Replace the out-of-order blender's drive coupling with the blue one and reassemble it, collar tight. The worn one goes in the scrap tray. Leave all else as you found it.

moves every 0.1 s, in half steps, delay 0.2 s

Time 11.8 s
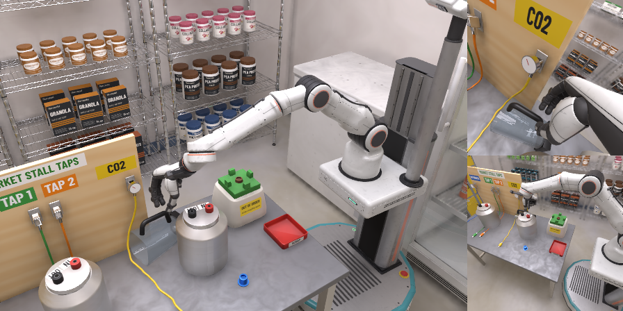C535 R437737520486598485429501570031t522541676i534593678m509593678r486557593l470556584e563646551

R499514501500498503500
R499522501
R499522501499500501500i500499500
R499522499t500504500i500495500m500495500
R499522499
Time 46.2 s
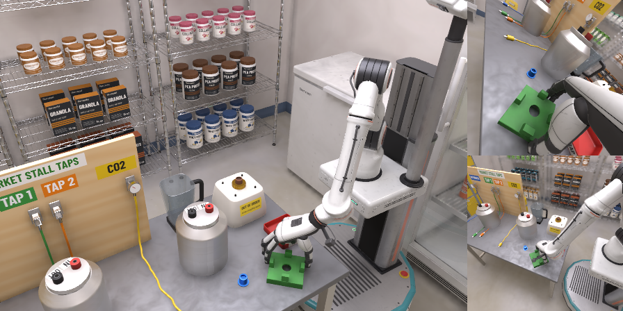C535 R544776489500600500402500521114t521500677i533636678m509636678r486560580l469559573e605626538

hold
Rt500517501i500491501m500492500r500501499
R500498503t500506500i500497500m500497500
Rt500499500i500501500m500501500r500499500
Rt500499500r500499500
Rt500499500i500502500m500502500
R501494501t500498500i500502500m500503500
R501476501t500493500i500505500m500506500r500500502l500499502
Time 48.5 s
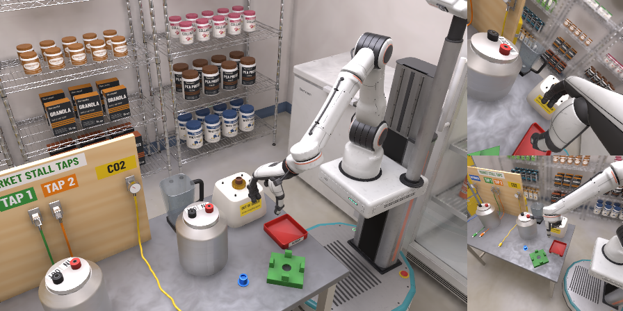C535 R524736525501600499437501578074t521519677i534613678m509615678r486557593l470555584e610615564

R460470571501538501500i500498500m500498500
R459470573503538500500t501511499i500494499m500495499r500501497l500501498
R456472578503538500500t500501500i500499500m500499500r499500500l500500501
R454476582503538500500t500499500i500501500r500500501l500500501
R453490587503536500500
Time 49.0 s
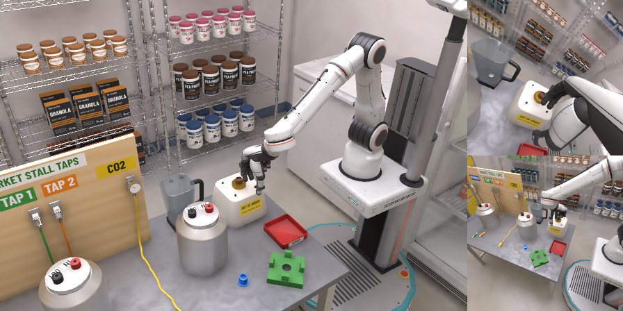C535 R513729544501600499469501595062t522526676i534608678m509610677r486557592l470556583e605616566

R453508584503532500500
R467528559503522503500
R484538532503514503500
R497526511
R500508503501502501500
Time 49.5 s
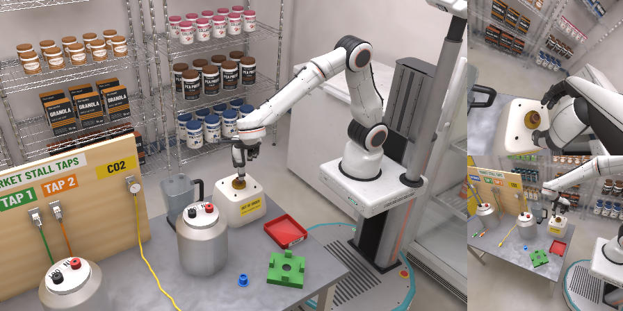C535 R504732561500600499493501600068t521522676i534611678m509611678r486557594l470556585e594619566

hold
hold
R500512500
R499528501
R499536501
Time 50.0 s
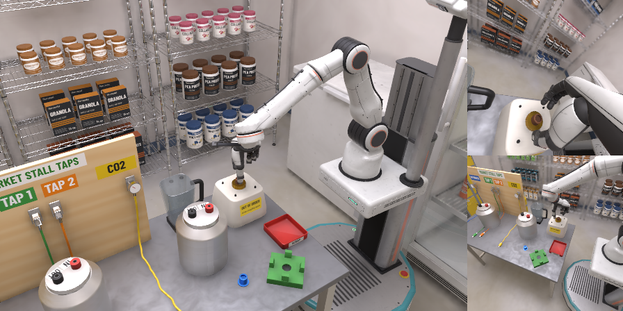C535 R503734562500600500494500600068t521522676i534611678m509611678r486557594l470556585e593620566

R500536503t500503500i500497500m500497500
R501534501t500508500i500492500m500492500
R501530501t500512500i500488500m500488500
R503516500t500511500i500488500m500488500
Rt500509500i500495500m500499500
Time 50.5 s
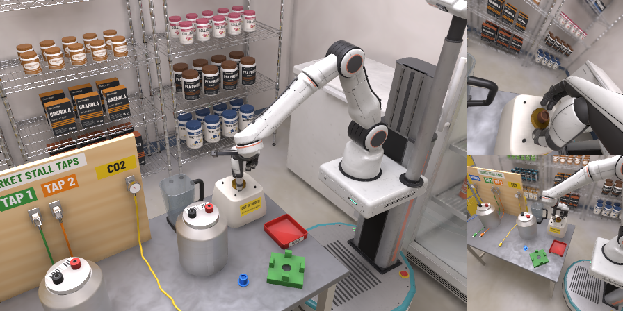C535 R503744562500600500494500600053t521529677i534603678m509603678r486557594l470556585e588623564

Rt500501500i500499500m500498499r500500499
R501500499t501511497i499495498m500494497r500500496l500500497
Rt501519495i498489497m500488496l501501496
Rt501521494i498488497m500488496r500500496
Rt501522494i499486497m500486496r500500496l501501496
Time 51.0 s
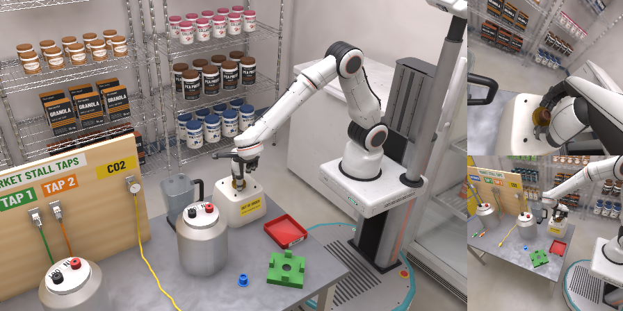C535 R503745562500600500494500600046t522534676i534601678m509601678r486557591l470556582e588623564

R501498501500494500500t501522495r500500496
R501496501500486500500r500501496l500501497
R503496500500478500500r499501496l500501497
R503498500500472500500
R503498500499468501500r499501496l500501497
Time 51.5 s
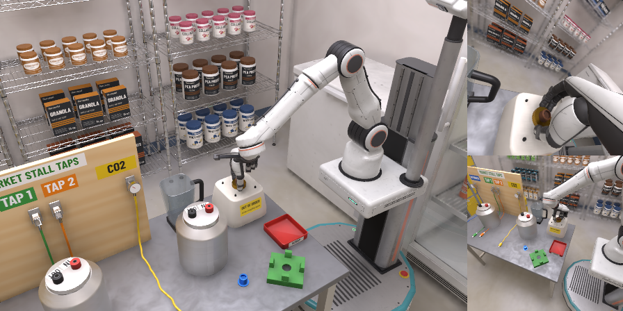C535 R503745562500600500485500599045t522534676i534600678m509600678r486558585l470558577e590622564

R503496500499468501500
R503496500500468500500l500501497
R503498500500468500500r500502498
R503498500499468501500
R503498500499468501500
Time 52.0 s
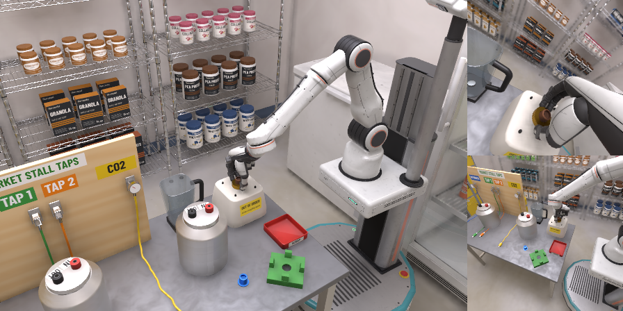C535 R503745562500600500456500590045t522534676i534600678m509601678r486559581l469559573e597618568

R501498501500468500500
R501498501500470500500
R503498500500476500500
R504498502499482501500
hold
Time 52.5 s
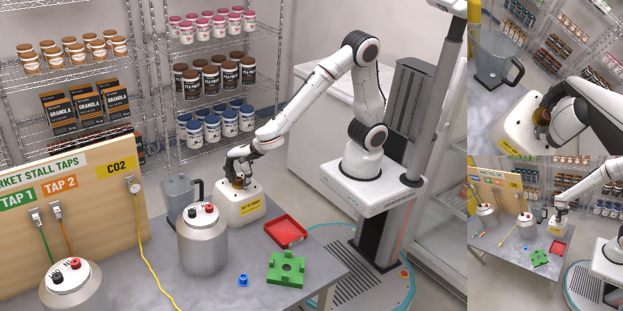C535 R503745562500600501433500574045t521534676i534599678m509600678r486560580l469559572e603616571

hold
R503498500500500500500
hold
R501498501t502517496i498491498m500490497r500501499
R500498503t501506499i499497499m500497499
R497498506t500499500i500501500m500501500r500499500
R494498508t500499500i500501500r500499500
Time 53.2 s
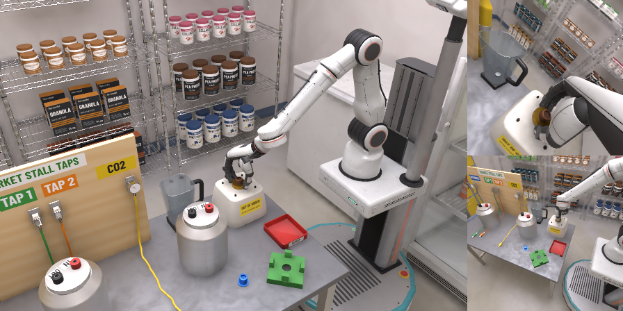C535 R503745562500600500430500571046t522533676i534600678m509600678r486561579l469559572e605615572

R494498508t500499500i500503500m500503500
R496498510i500503500m500503500
R494498511t500498499i500506500m500506500r500500502l500499502
R493498510t500493499i500511500m500511500r500499505
R494500511t499488499i500515500m500515500l501497507
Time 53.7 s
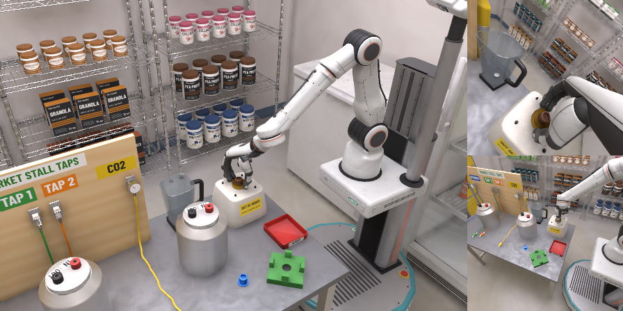C535 R502745564500600500430500571058t522524677i534604678m509604678r486559580l469559573e604615572

R500500517t499488499i500512500r500498509l501499504
R506498527t499490500l502497505
R506498541t500498500r500499506l501498504
R497498552t501502501l501498504
R486498552t501504500r500500503
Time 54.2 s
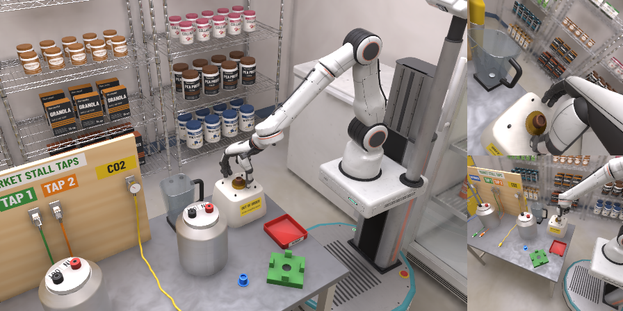C535 R502745570500600500430500571088t521509676i534619678m509619678r486557591l470555580e605615574

R475498543t501506501l500500502
R461498529t502508501l500501502
R453498514t504507501
R451498497t506505500
R455498479t507502500
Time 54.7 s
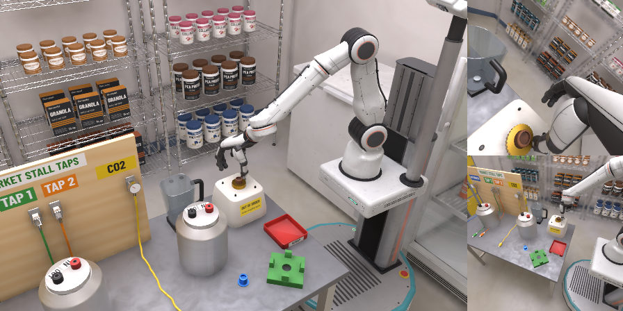C535 R494745580501600500429501571083t517515677i534619678m509619678r486557594l470555584e601616576

R464498462t508498500
R476500454
R494500450t503494500
R511500451t501493500
R529498458t499491500
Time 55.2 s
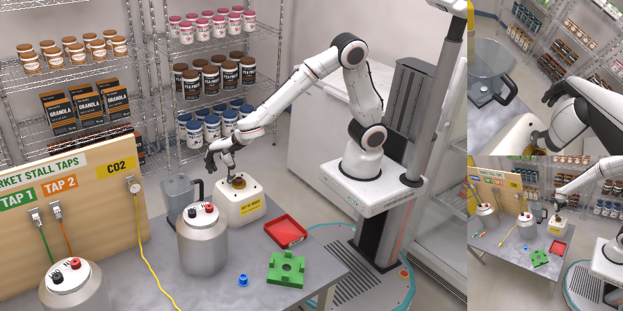C535 R486745572500600500430500571078t525520676i534619678m509619678r486557594l470555584e594619572

R540498470t497492500
R547500486t495493500
R551500501t495496500
R545498518t494499500
R537498533t494502500
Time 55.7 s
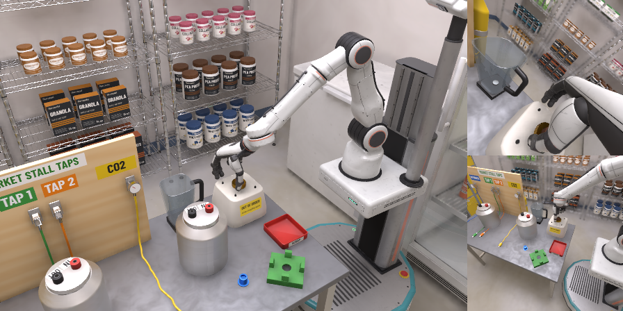C535 R496745565499600500430499571089t525509677i534619678m509619678r486557594l470555584e600617572

R523500544t496503500
R509500550t497505500
R490498548t499506500
R476498542t501507500
R462498530t503507501
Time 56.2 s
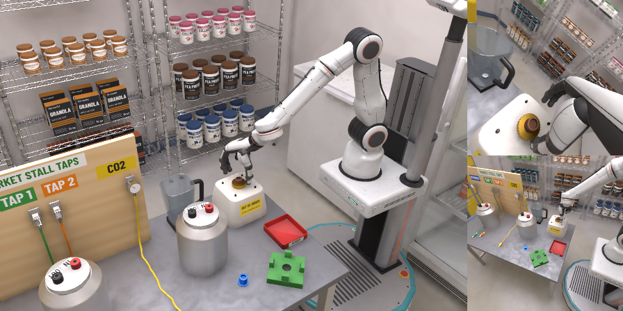C535 R501745576500600500430500571089t517509676i534619678m509619678r486557594l470555584e605615576

R456498514t504506501
R452498496t505504501
R454500480t506501500
R464500465t507498500
R478500454t506496500
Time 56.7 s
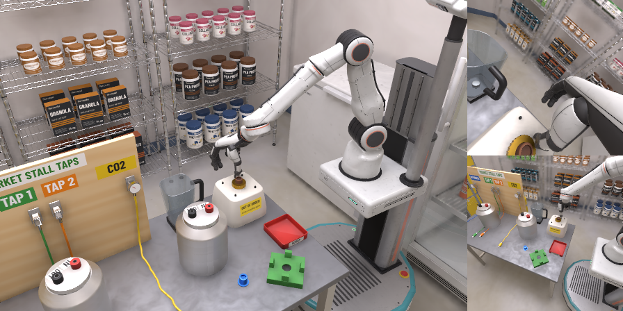C535 R489745579501600500429501571079t518519677i534619678m509619678r486557594l470555584e597617575

R497498450t504494500
R511500451t502492500
R528500457t499491500
R540500467t497491500
R548498484t495493500
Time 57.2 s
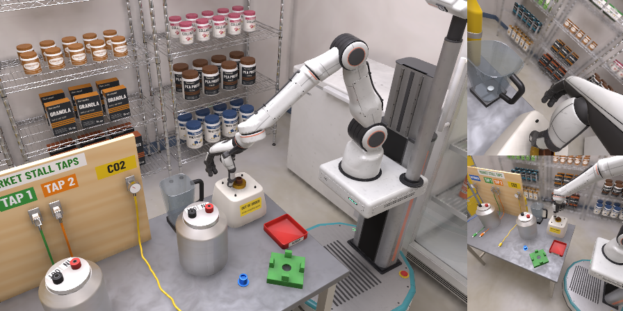C535 R488745567500600500430500571082t527516677i534619678m509619678r486557594l470555584e595619571

R551500501
R546500520t495499499
R539498532t495502499
R524498543
R510498546t498505500
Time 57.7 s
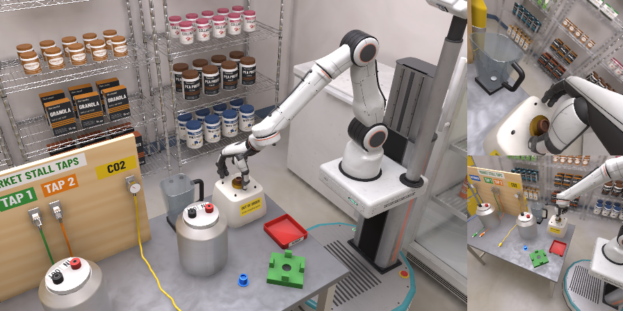C535 R500745568499600500430500571090t521507676i534619678m509619678r486557594l470555584e604615573

R502498531t499506500
Rt500506501
R500500500t501506501
Rt502506501
R497500503t503506500
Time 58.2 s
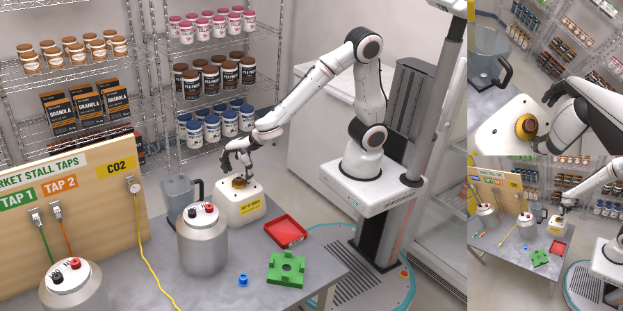C535 R502745574500600500430500571087t518511676i534619678m509619678r486557594l470555584e606615575

R487498518t504505500
R474498530
R461500529t505505500
R454500516t506504500
R452498499t507502500
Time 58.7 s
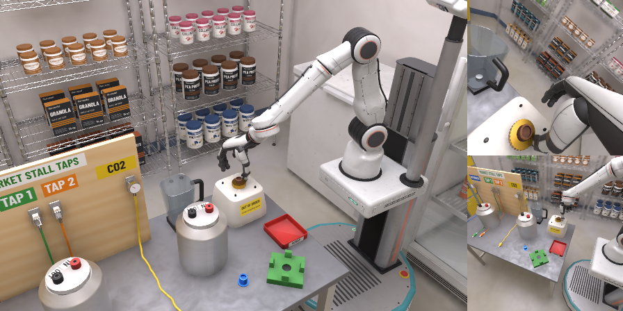C535 R497745579500600500429500571083t517515676i534619678m509619678r486557594l470555584e603616576

R454498480t507499501
R464498465t507496501
R477498456t505494501
R496500452t503493500
R511500451t500492500
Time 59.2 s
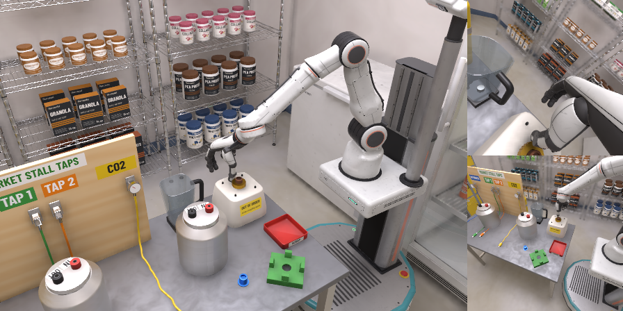C535 R486744574500600500429500571078t525520677i534619678m509619678r486557594l470555584e594619573

R528500460t498491500
R540500470t496493500
R547500486t495495500
R549500503t495497500
R546498520t495500499
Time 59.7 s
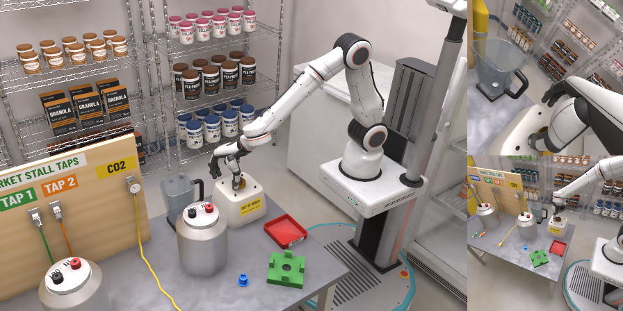C535 R493745564500600500430499571088t525510677i534619678m509619678r486557594l470555584e598617571

R537498533
R522498543t496504500
R507500548t498505500
R492500549t499507500
R476498542t501508500
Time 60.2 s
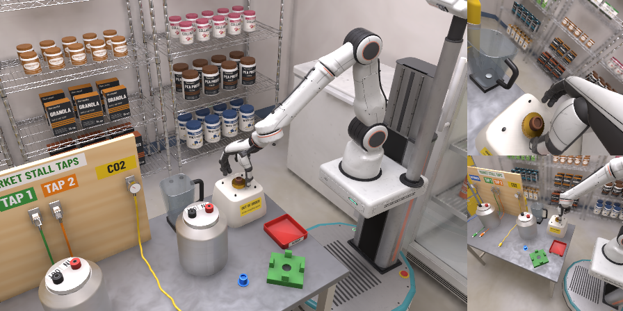C535 R501745573500600500430500571090t519507676i534619678m509619678r486557594l470555584e605615575

R461498529
R454498516t504506501
R453498497t506504501
R454498480t507502501
R463500464
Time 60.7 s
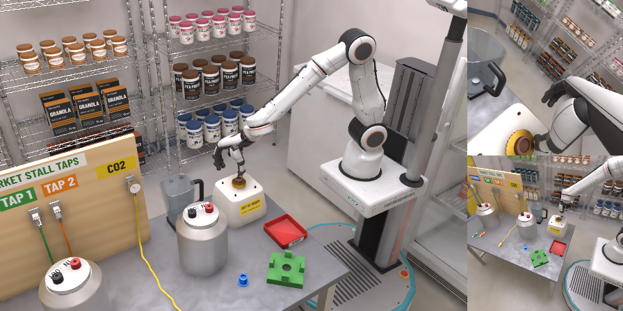C535 R492745580501600500429501571080t516518676i534619678m509619678r486557594l470555584e599617576

R476500454t506495500
R496500449t505493500
R513500449t502492500
R529500458t499492500
R540500470t496502500i499496500m500497500
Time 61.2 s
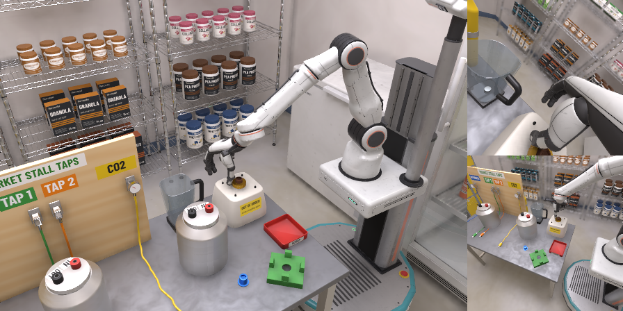C535 R487744569500600500430500571081t527517677i534619678m509619678r486557594l470555584e594619572

R550498483t495511500i499491501m500492501
R555498494t495512500i500487501m500488501
R548498504t494499499i500488500m500488500
R535498511t494497499i500487499m500487499
R521498505i500488500m500487500
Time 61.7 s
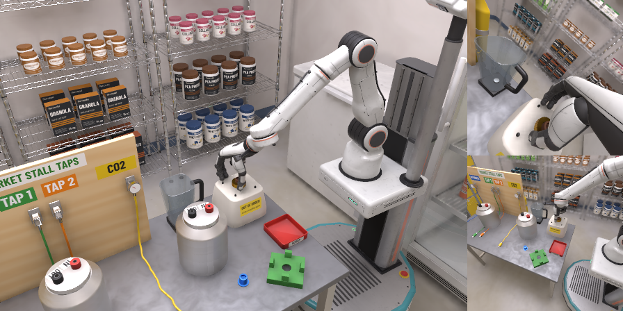C535 R499744564499600500430499571068t524517677i534606678m509607678r486557594l470555584e602616572

R511498497t500508500i500498500m500499500r500500499l500500499
R507498493t501520499i499496499m500497498r500500496l500501497
R507498493t500503500i500498500m500497500r499500500l500500501
R507496493t499501500i500499500m500499500
R507496496t500508499i500497499m500497499r500501500l501500500
